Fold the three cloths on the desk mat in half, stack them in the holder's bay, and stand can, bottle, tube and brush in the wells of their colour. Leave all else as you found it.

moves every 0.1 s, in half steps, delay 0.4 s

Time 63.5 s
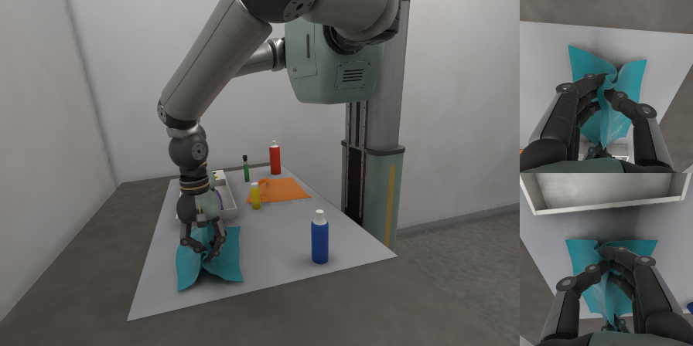C516 R454582418500600500597500523000t500495642i523503644m500511647r477505645e459479484 L464582375500600500403500477000t500505642i523496644m500488646r477494645e510467337

R502524504
R504512505t500504498i500502501m500494498r500501500 Lt500493497
R507504506t500498501i500505502m500497499r500503501
R507500506t500490502i500511502m500503500r500509502
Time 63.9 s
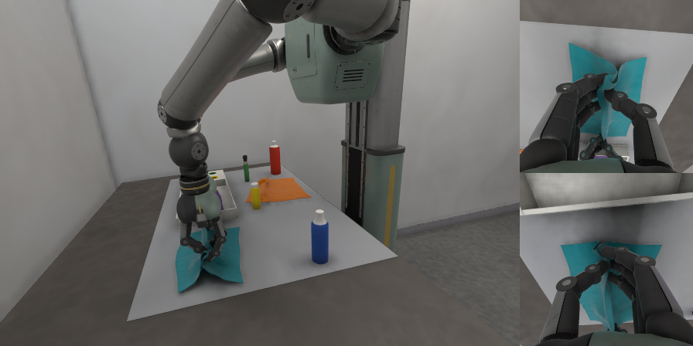C516 R454589418500600500597500523000t500495642i523503644m500511647r477505645e460483483 L464582375500600500403500477000t500505642i523496644m500488646r477494645e510467337

R507500506t500493503i500507502m500499500r500505502 Lm500510497
R506500504t500489502i500508501m500504500r500507501
R508498503t500493502i500503501m500501500r500502501
R508498503t500490501i500505500m500505500r500505500 Lt500492497i500501500
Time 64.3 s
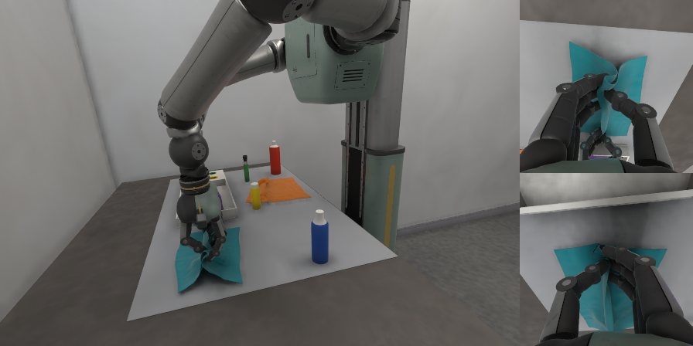C516 R455591418500600500597500523000t500494643i523505645m500511647r477507645e461484483 L464582375500600500403500477000t500505642i523496644m500488646r477494645e510467337

R506498504t500494501i500502500m500501500r500501500
R506498504t500492500i500504500m500504500r500504500 Lt500492496r500503499
R508498503t500500499i500502500m500502500r500502500e501492493 Lt500492496i500502499
R508498503t500499499i500505500m500505500r500505500e501492493 Lm500511496
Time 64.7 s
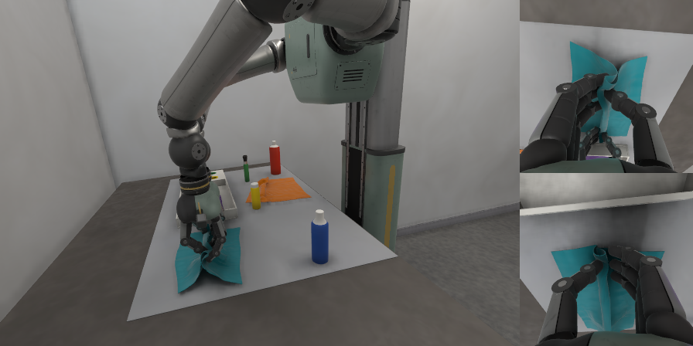C516 R456591419500600500597500523011t500484645i523513647m500513647r477513647e460484483 L464582375500600500403500477000t500505642i523496644m500488647r477495645e510467337

R508498503t500502500i500503500m500503500r500502500e501500497
R508500503t500498500i500505500m500505500r500505500
R506500504t500499500i500502500m500502500r500502500
R506498504t500495500i500505500m500505500r500505500
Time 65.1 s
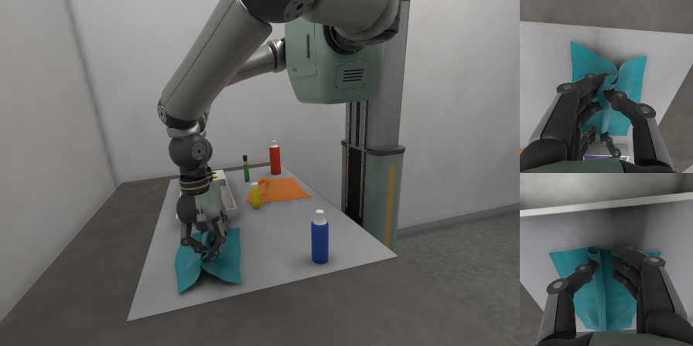C516 R457591419500600500597500523020t500478645i523516647m500517647r477517647e460483483 L464581375500600500403500477000t500505643i523497644m500488647r477496645e510467337

R508498503t500492499i500507500m500507500r500507500
R508498503t500487499i500510500m500510500r500510500
R508500503t500490500i500509500m500509500r500509500
R505504502t500494500
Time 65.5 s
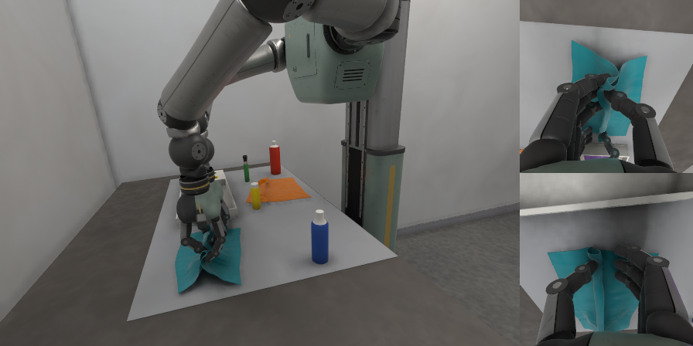C516 R458592419500600500597500523025t500477645i523521647m500521647r477521647e460484484 L464582375500600500403500477000t500505643i523498644m500488647r477496645e510467337

R502508504t500499500
R501508502
R501506502
R503504501
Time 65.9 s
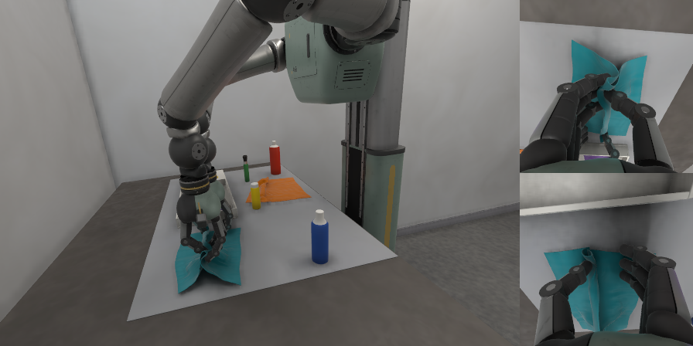C516 R459592419500600500597500523045t500467645i523530647m500530647r477530647e460484484 L464582375500600500403500477000t500505643i523498644m500488647r477496644e510467337

Lr500502499
hold
hold
R500504500i500499500
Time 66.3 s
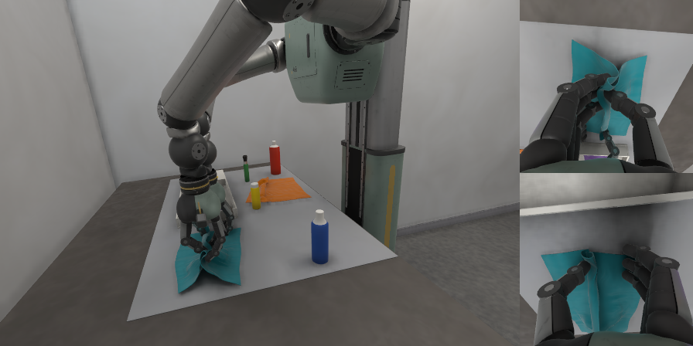C516 R459593420500600500597500523048t500467645i523532647m500532647r477532647e461485483 L464581375500600500403500477000t500505643i523498644m500488647r477496645e510467337

R498502501t500506499i500496499m500497499r500497499
R496502500499500498500t500511498i500494499m500494499r500494499
R494502500t500514497i500492499m500492499r500492499
R496502502t500513497i500493499m500492499r500492499
R498502501t500511498i500493499m500492499r500493499
R496500500502500499500t500509498i500494499m500491499r500493499
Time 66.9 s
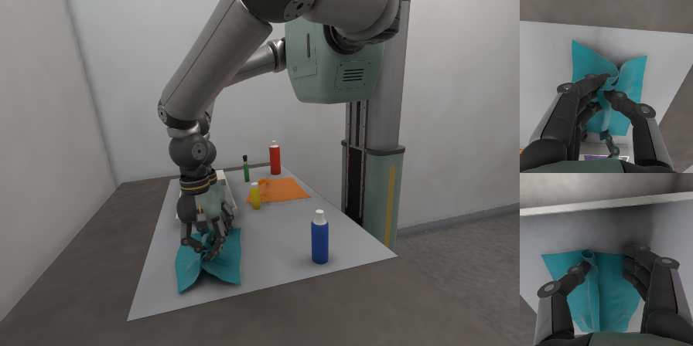C516 R459593420500600500597500523046t500468644i523530646m500532646r477531646e461485483 L464582375500600500403500477000t500505643i523498644m500488647r477496644e510467337

R494500500i500495499m500490499r500494499
R494500500t500506499i500495499m500491499r500495499
R494500502499500498500t500505499i500495499m500493499r500495499
R494500502i500496500m500493499r500496500
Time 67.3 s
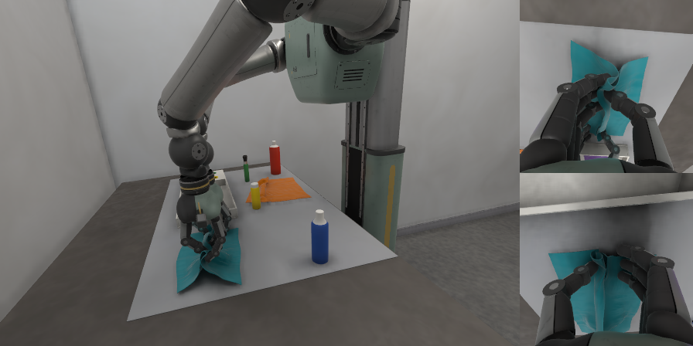C516 R458594419501600500597499523028t500481642i523522645m500527646r477522645e461485482 L464581375500600500403500477000t500505643i523498644m500488647r477496644e510467337

R496498502t500504499i500496500m500494499r500496500
R496500500499500498500i500497500
R496500500501500497500t500504500i500497500m500496500r500497500
R496498500501502497500i500497500m500496500r500497500
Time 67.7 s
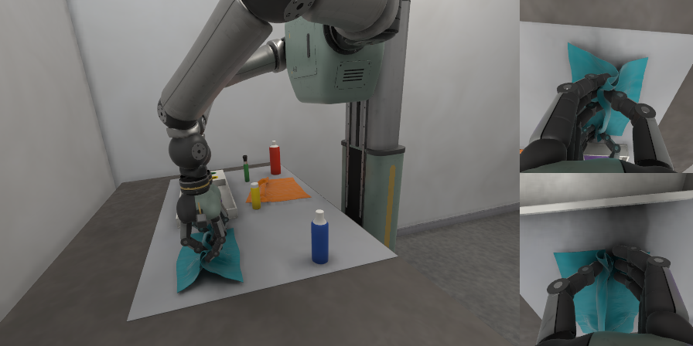C516 R457594419503600501597497523014t500487641i523517644m500519645r477516644e461485482 L464582375500600500403500477000t500505643i523498644m500488647r477497644e510467337

R496498500501500497500t500503500
R496498502t500503500i500497500m500494499r500497500
R499496503t500504500i500497500m500495499r500497500
R502496504t500504499m500495499r500497500
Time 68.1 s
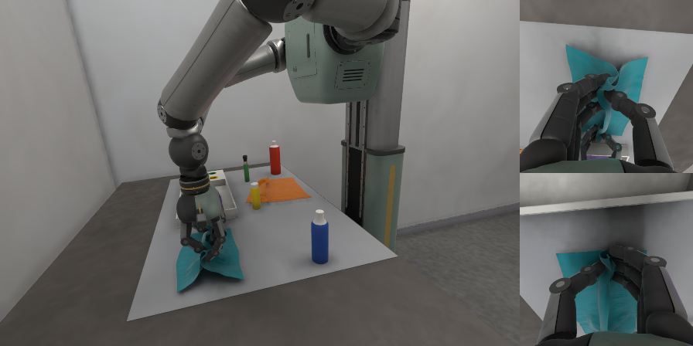C516 R455594419504600501597495523007t500490640i523513644m500516645r477513644e462485481 L464581375500600500403500477000t500505643i523498644m500488647r477497644e510467337

R503496503t500504499i500497500m500495499r500496500
Rt500505498m500494499r500496499
Ri500497499
Rr500497499
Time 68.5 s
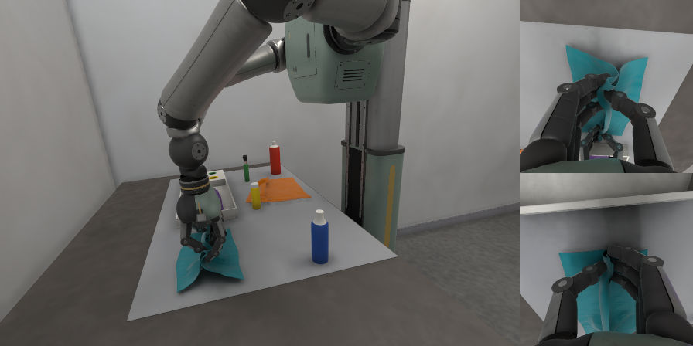C516 R454593418506600502597494523003t500492641i523510645m500513645r477511645e462485480 L464582375500600500403500477000t500505643i523498644m500488647r477497644e510467337

Rt500506498m500494498
R501496502
R501494502
R502490504i500498500m500493498r500497499
R502484504
R501478502499500503500
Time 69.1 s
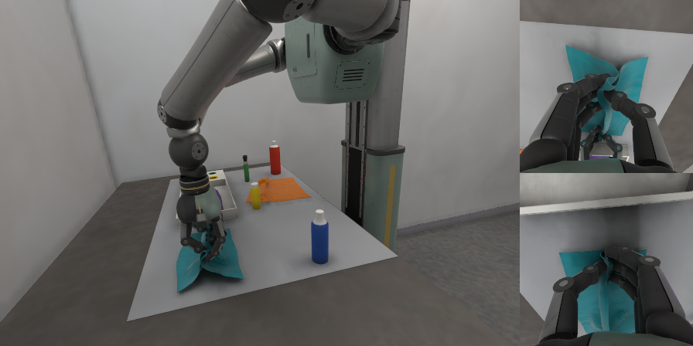C516 R455593418506600502597494523002t500492642i523507644m500512646r477508645e462485480 L464582375500600500403500477000t500505643i523498644m500488647r477497644e510467337

R501468502498500505500t500507497
R503460503499500507500
R503460503499500507500i500499500r500497500
R503468503498500505500m500492498
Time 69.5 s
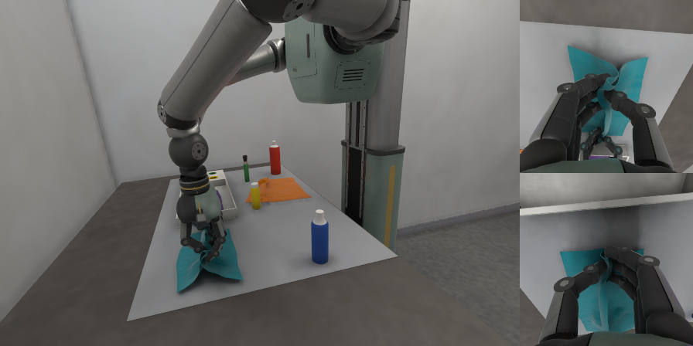C516 R455591418505600502597495523002t500493642i523506644m500512646r477507644e461483481 L464582375500600500403500477000t500505643i523498644m500488647r477497644e510467337

R502482504
Ri500498500r500497499
Rt500508497
hold
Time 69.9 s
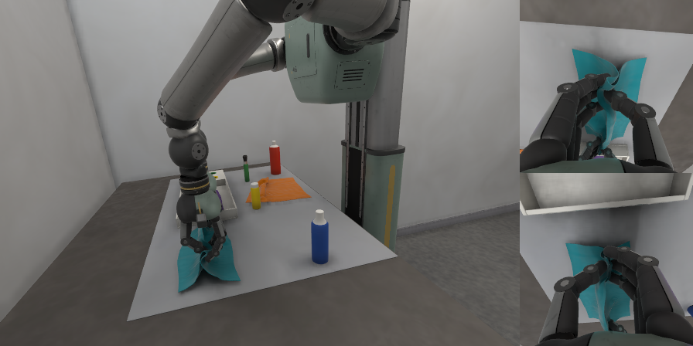C516 R455583418500600500597500523002t500493642i523506644m500512646r477507645e459478484 L464582375500600500403500477000t500505643i523498644m500488647r477497644e510467337

R503496501m500491497 L501496502
R501480502i500498499r500497499 L501480502
R501458502t500509496 L501458502
R502432504e492450501 L503432501
